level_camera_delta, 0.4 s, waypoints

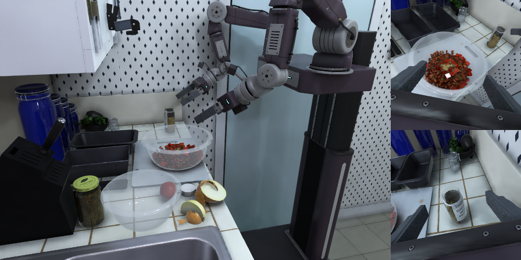R -71 367 1286, -82 53 -21, -25 0 97, 110. L 46 305 877, -63 60 49, 62 0 79, 108. Camera 528, 0 38 92, 100 0 0

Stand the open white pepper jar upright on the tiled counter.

done
